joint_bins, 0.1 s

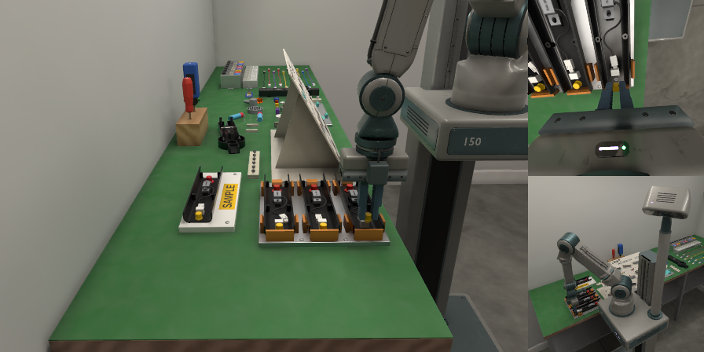R joints 40 42 -13 131 47 11 83, 284 -287 58, -1 0 -100, -1 100 0, 12. Torso joints 611. Base. Camera 995 -457 446, -91 -3 -40, -2 100 -1

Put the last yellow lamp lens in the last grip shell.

131 130 131 127 129 126 126 0 128 128 128 128
